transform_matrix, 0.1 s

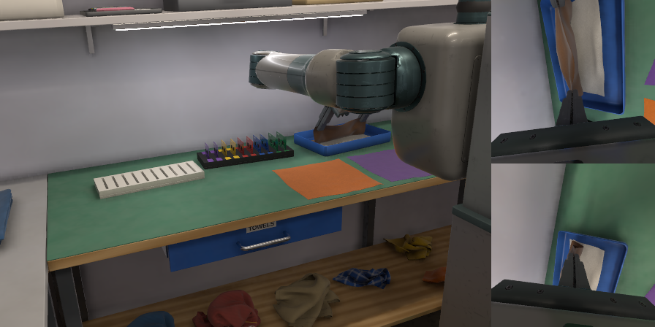R 749 -267 83, 57 5 -82, -82 -8 -57, 2. L 730 -69 81, 57 6 -82, -81 -8 -58, 2. Base. Camera -659 789 534, 87 -35 -34, -39 -92 -4
right matrix: 0.097 -0.819 0.565 0.749 -0.995 -0.083 0.051 -0.267 0.006 -0.568 -0.823 0.083; gripper: 0.002
left matrix: 0.098 -0.814 0.573 0.730 -0.995 -0.080 0.056 -0.069 0.000 -0.576 -0.818 0.081; gripper: 0.002
base: 0.000 0.000 0.000

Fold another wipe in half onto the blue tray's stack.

right matrix: 0.097 -0.819 0.565 0.737 -0.995 -0.083 0.051 -0.268 0.005 -0.567 -0.824 0.070; gripper: 0.001
left matrix: 0.098 -0.814 0.572 0.718 -0.995 -0.079 0.057 -0.069 -0.001 -0.575 -0.818 0.068
